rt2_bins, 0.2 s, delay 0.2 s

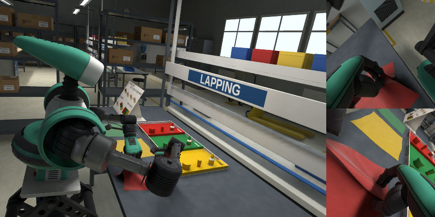R 464 18 869, 0 1 -100, 0 100 1, 35, tips 15 22 124, 23 72 125, 7 72 125, -10 40 66, -21 39 60. L 296 14 921, 0 0 -100, 1 100 0, 0, tips 18 -53 119, 24 -65 125, 5 -59 123, -10 -43 56, -22 -41 51. Base. Camera -1 -888 1491, 43 86 -27, 90 -41 11

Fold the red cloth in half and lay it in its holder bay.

0 128 128 128 128 128 128 161 128 128 128 128 128 128 128 128 128 128 128 128 128 128 128 128 128 128 128 128 128 255 128 128 128 128 128 128 128 128 128 128 128 128 128 128 128 128 128 128
